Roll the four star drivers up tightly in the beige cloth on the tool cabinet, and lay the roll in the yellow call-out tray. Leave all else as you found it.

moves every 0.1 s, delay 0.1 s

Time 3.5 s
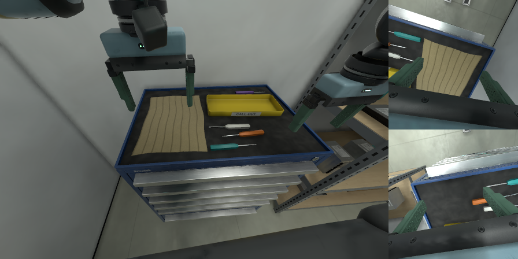C546 R577559311500600501401500487110e628498253 L482543309500600500401500487110e413502277

hold
B505499499
B517497496
B531493492
B544490489
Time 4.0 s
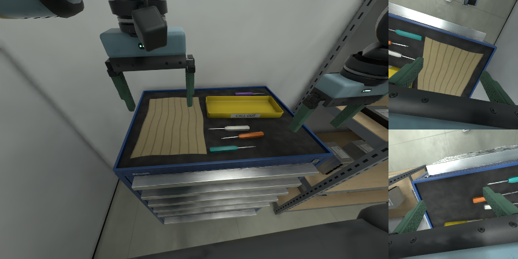C545 R578559311500600501401500487110e629499254 L482542309500600500401500487110e414502278

B552489487
B552489487
B547490489
B536492491
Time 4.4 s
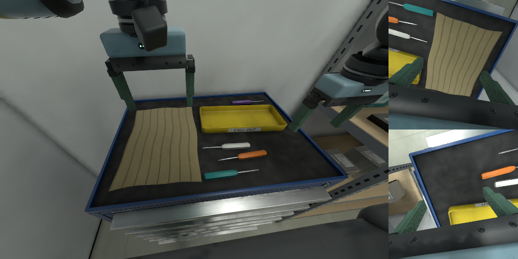C546 R578560311500600500401500487110e628498252 L482543309500600499401500487110e413502276

B521495495
hold
hold
hold
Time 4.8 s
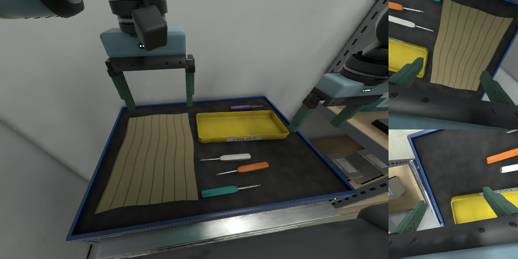C546 R577559311500600501401500487110e628498253 L482543309500600499401500487110e413502277

hold
hold
hold
hold
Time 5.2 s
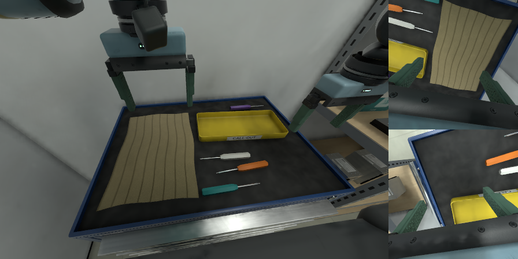C546 R578560311500600501401500487110e628498253 L482543309500600499401500487110e413502277

hold
hold
hold
hold
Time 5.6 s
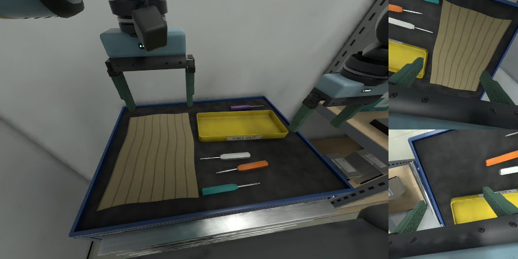C546 R578559311500600501401500487110e628498253 L482543309500600499401500487110e413502277

L501500499500500499500
L503501498499499498500
L505501496497498496500
L507501495496498493500e495502499
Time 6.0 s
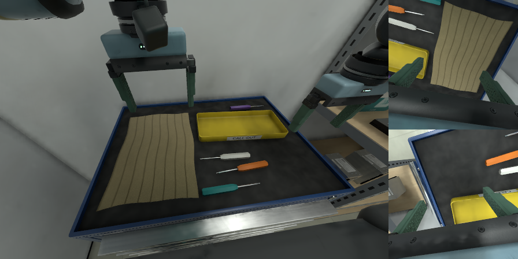C546 R578559311500600501401500487110e628498253 L484543308503600497401503485110e413502277

L508501493495497491500e493501498
L511501491494496490500e493503499
L514500490492495488500e492504499
L516498489491494486500e491505499
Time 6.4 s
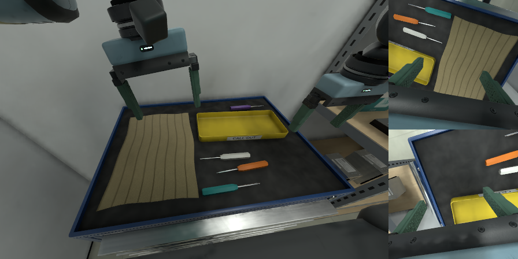C546 R578559311500600501401500487110e628498253 L488543304519598489404516479110e410503277

L517495488490493484500e488506498
L518493486488491483500e487507498
L519489487486489482500e486508498
L520484488484488480500e485509497
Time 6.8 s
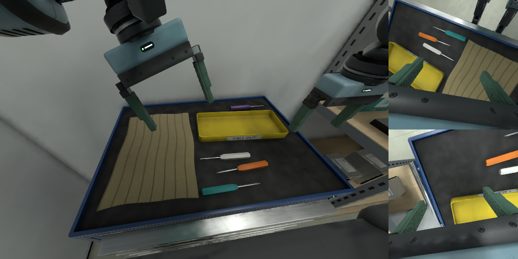C546 R578559311500600501401500487110e628498253 L496540299544587477414534461110e405506276

L519480490482487479500e484509496
L518476494480485479500e484510496
L516470498478483478500e483510495
L513467502476481478500e481512494
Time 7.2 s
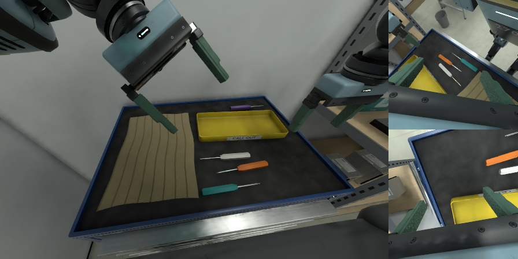C546 R578559311500600501401500487110e628498253 L504529296575559469439542433110e398510274

L509464509474480478500e480513493
L504463516472479478500e482512493
L498463524470478478500e481514492
L492464531468477479500e482512491
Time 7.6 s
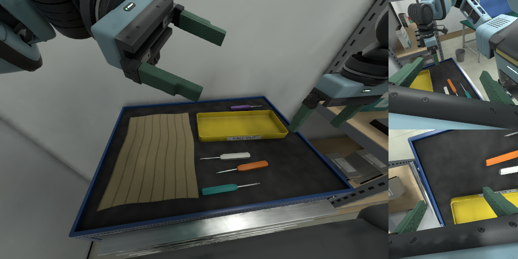C546 R578560311500600501401500487110e628498253 L506514302596520481477521405110e390515271

L486468538466476479500e482512490
L480474543466476480500e483512490
L473482548466475482500e484512490
L468489550466475483500e486510490
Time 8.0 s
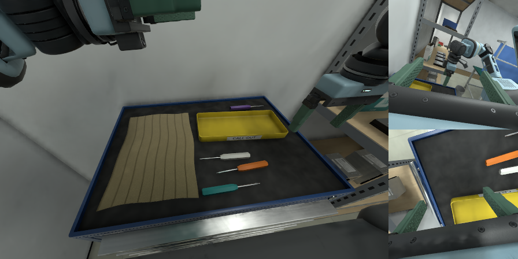C546 R578559311500600501401500487110e628498253 L496502324597488522516465408110e383520267

L464496550466475484500e487509490
L462506548467475485500e488508490
L459511544468475486500
L457520539468476489500
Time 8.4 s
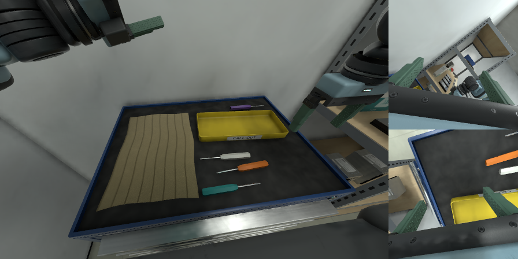C546 R577559311500600501401500487110e628498253 L481504342581488558531425441110e377523262

L457525532469477490500e492502491
L458529525470477492500e493502492
L459534518470478493500e494502493
L459536510471479494500e494500492
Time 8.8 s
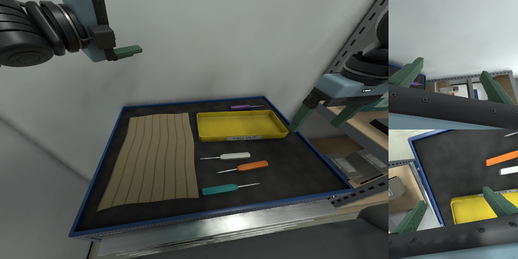C546 R578559311500600501401500487110e628498253 L460519354553516583530405499110e374524258

L461538503471480495500e494500492
L463539496471482496500e496500494
L466540488472483498500e495501493
L468538482473484499500
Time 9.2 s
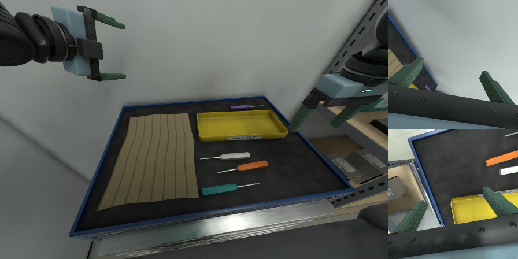C546 R578559311500600501401500487110e628498253 L446534351534545582520411541110e372524255

L471536477473485499500
L474533472474486500500
L476531468475488501500
L478527466476489501500
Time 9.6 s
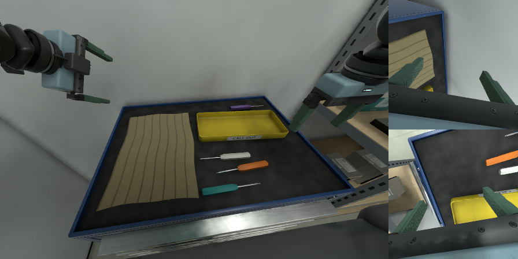C546 R578559311500600501401500487110e628498253 L433550337518577561506437578110e370523251

L481522465477490501500e497502496
L483518464478491502500e498503498
L484515464479493503500
L486513466481494503500
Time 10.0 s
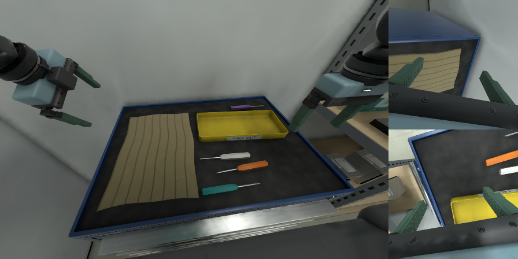C546 R578559311500600501401500487110e628498253 L427557323510592538497462592110e368524249

L488509468483495503500
L489506470485496503500
L490504473486496502500
L491503476488497502500
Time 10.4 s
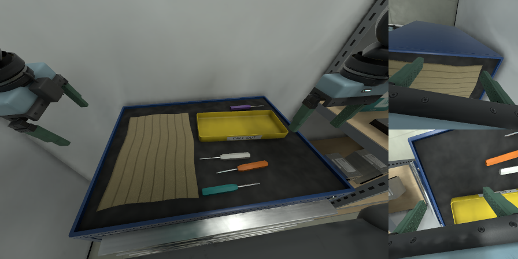C546 R578560311500600501401500487110e628498253 L422560310504599516492484598110e367524247

L492502480490498502500
L494501483491499502500
L495500486493499502500
L496500490495499502500
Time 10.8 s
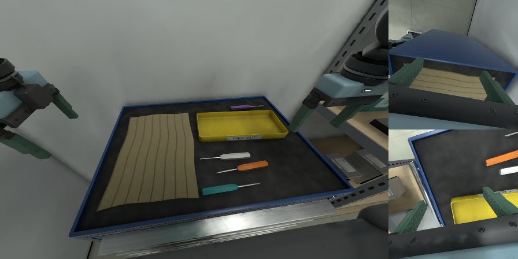C546 R578560311500600501401500487110e628498253 L419560302501600503490497599110e367524246

L498500494497499501500
L499500497498500500500
hold
hold
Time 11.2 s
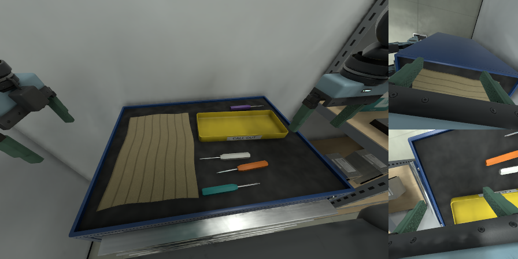C546 R578559311500600501401500487110e628498253 L418560300500600500489500599110e366524246

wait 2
R502500500
R503499499500500501500
R505499499
R507499498501501502500e505503492
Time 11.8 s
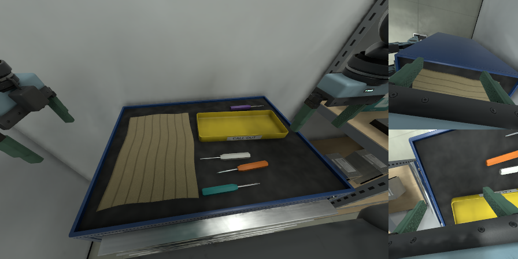C546 R579559311499600501401499487110e630499252 L418560300500600500489500599110e366524246

R508499498501501502500e506504490
R509499497501501502500e507506490
R510499496501501503500e509508489
R510499496501500504500e510510488
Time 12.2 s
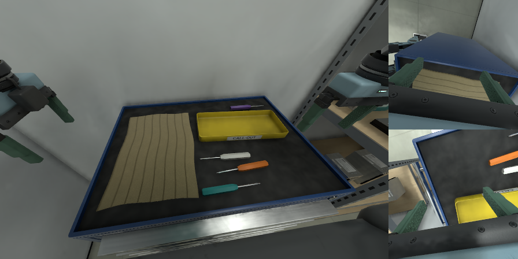C546 R583559309495600503401495489110e633502247 L418560301500600500489500599110e367524246

R511500496501500504500e510512488
R510501495501500504500e510514488
R509502495501499505500e511515488
R509503495501498506500e511518489
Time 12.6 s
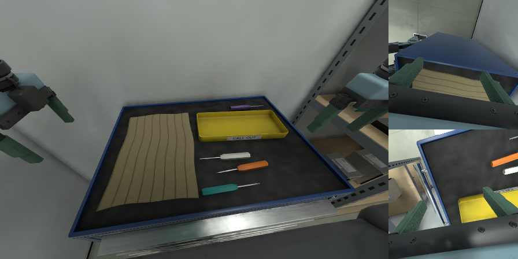C546 R587559307487599504402487487110e638508242 L418560301500600500489500599110e367525246

R507504495501498507500e511520489
R505505494501497507500e510522491
R503505495501496507500e510524493
R500507496501495507500e509525496
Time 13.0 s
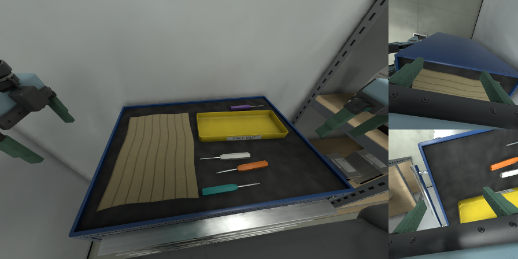C546 R589561305477597505404478483110e642518238 L418560301500600500489500599110e366524246

R497507497501494508500e508527498
R494507497501492508500e506526501
R490507498502491508500e505528504
R487507499503490507500e504528507
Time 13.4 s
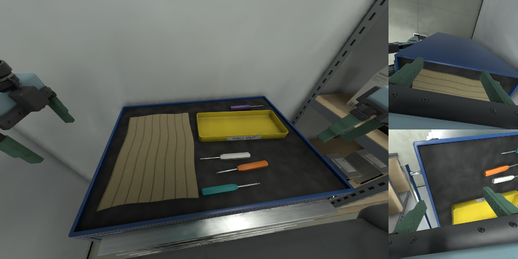C546 R587564304465594504410467471110e645530238 L418560300500600500489500599110e366524246

R484506499503488507500e502528511
R481505500502487507500e500526515
R478504501503486506500e498526518
R476502501504485505500e496521521 Le501499500
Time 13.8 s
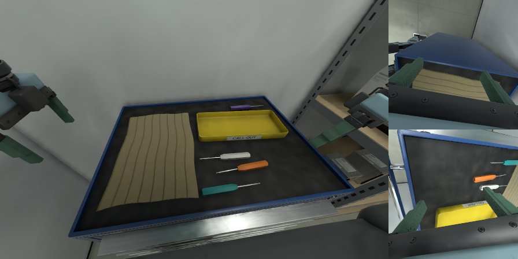C546 R578566304455590500421461453110e646542244 L418560300500600500489500599110e366524246

R475501500504484505500e495517523
R473499500504483504500e493514525
R472499500504483503500e490513529
R472496499505482502500e489506528
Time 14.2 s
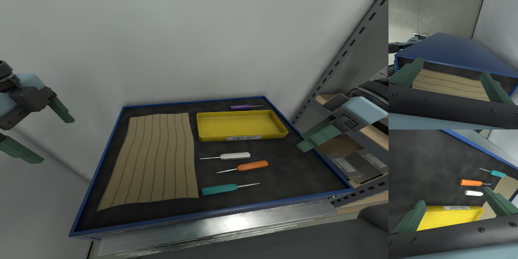C546 R565566304451587493440461430110e642548255 L418560300500600500489500599110e366525246

R472496498506482500500e488501528
R473495498506482499500e487497528
R474495497506482498500e485496529
R476493496506483497500e485492527
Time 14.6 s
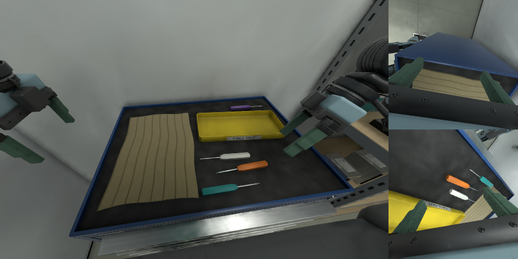C546 R555565303455589488459468415110e636548268 L418560301500600500489500599110e366525247

R477494495506483496500e484489526
R480494495506484495500e485487523
R482494496506484495500e484483521
R484495496506485494500e484481519
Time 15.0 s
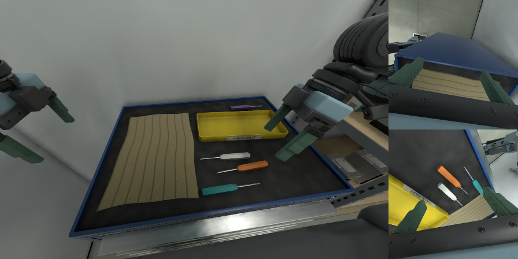C546 R546562301465593486480478404110e629542279 L418560301500600500489500599110e366525247

R486495495507486493500e485479516
R488495495506487493500e484480515
R490495496505488493500e486479512
R492496497505489493500e486479510 Le500498499
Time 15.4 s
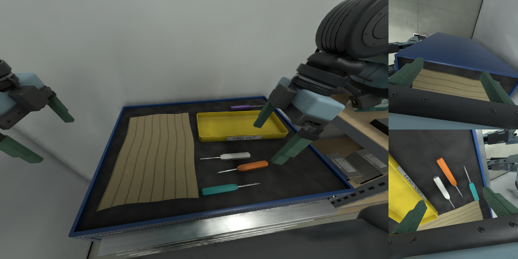C546 R540560299480597490500490401110e622534285 L418560301500600500489500599110e366525247

R494496497506491493500e486478507
R495498497505492493500e488482506
R496496498504493493500e489482505
R497497499504494494500e490483503
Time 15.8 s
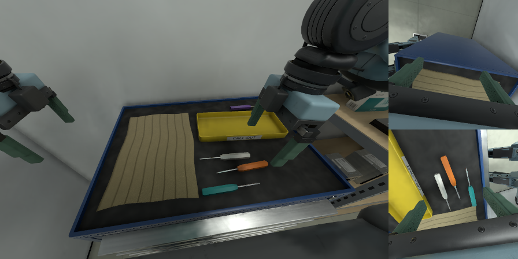C546 R538558298490599495510496401110e617524288 L418560301500600500489500599110e366525246

R498497499503495495500
R499498499503495495500e494488501
R499498500502496496500
R499499500502498497500e495491500
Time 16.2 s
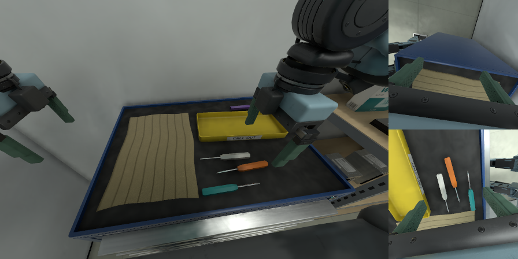C546 R537557298498600499517499401110e614519289 L418560300500600500489500599110e366525246

R500499500501498498500
hold
hold
hold
R501509502500500499460
